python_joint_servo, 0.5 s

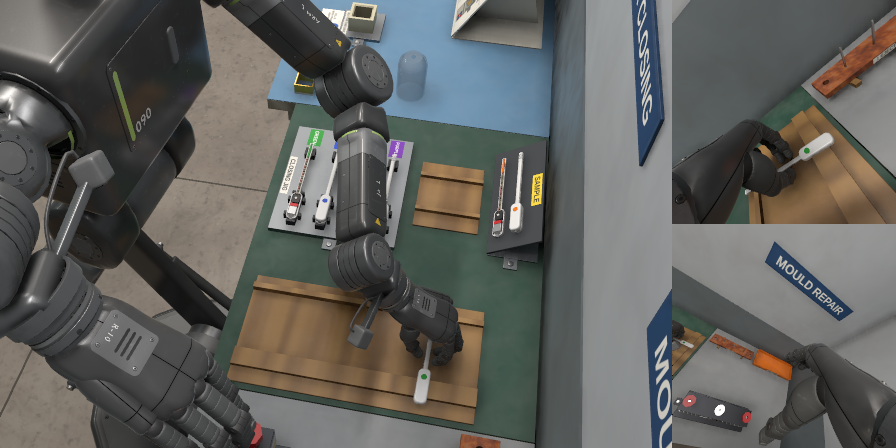R joints 40 111 -9 125 105 -74 31, 311 -384 494, 0 0 -100, 100 0 0, 96, tips 15 -12 123, 21 106 124, 4 106 125, -13 107 122, -28 104 102. L joints 43 11 -81 82 5 -77 86, 460 -11 17, 4 1 -100, -99 -14 -4, 14, tips 15 -32 124, 23 -61 126, 7 -61 125, -10 -40 66, -21 -39 59. Torso joints 380. Base. Camera 532 -590 1102, -22 56 -80, 93 36 0
right.servo_j([0.706, 1.940, -0.162, 2.189, 1.825, -1.283, 0.541])
right.gripper.move(0.096)
right.move_thumb(0.015, -0.012, 0.123)
right.move_index(0.021, 0.106, 0.124)
right.move_middle(0.004, 0.106, 0.125)
right.move_ring(-0.013, 0.107, 0.122)
right.move_little(-0.028, 0.104, 0.102)
left.servo_j([0.750, 0.193, -1.415, 1.436, 0.082, -1.342, 1.502])
left.gripper.move(0.014)
left.move_thumb(0.015, -0.032, 0.124)
left.move_index(0.023, -0.061, 0.126)
left.move_middle(0.007, -0.061, 0.125)
left.move_ring(-0.010, -0.040, 0.066)
left.move_little(-0.021, -0.039, 0.059)
torso.move(0.380)
base.move(0.000, 0.000, 0.000)

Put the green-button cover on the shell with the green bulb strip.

right.servo_j([0.704, 1.939, -0.160, 2.189, 1.825, -1.283, 0.541])
left.servo_j([0.746, 0.191, -1.416, 1.423, 0.077, -1.330, 1.504])
left.gripper.move(0.005)
left.move_thumb(0.015, -0.037, 0.124)
left.move_index(0.023, -0.054, 0.125)
left.move_middle(0.007, -0.057, 0.125)
left.move_little(-0.021, -0.040, 0.059)
